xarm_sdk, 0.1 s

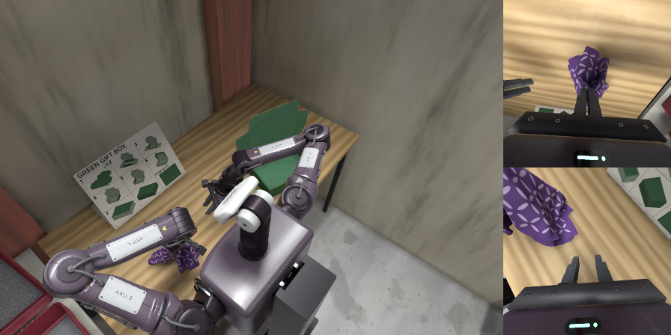R 419 -158 920, 31 45 -84, 86 -50 5, 30. L 340 43 1006, 26 -8 -96, 0 100 -8, 3. Base. Camera -177 302 2073, 40 -50 -77, -77 -64 1
right.set_servo_cartesian([418.9, -158.3, 920.1, 176.6, -33.0, 61.5])
right.set_gripper_position(231)
left.set_servo_cartesian([340.2, 42.8, 1005.5, -175.0, 15.1, -179.0])
left.set_gripper_position(23)
base.move(0.0, 0.0, 0.0)

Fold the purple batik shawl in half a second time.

right.set_servo_cartesian([419.3, -158.3, 920.1, 176.6, -33.0, 61.5])
left.set_servo_cartesian([339.9, 42.7, 1007.1, -174.9, 15.2, -179.0])
left.set_gripper_position(7)
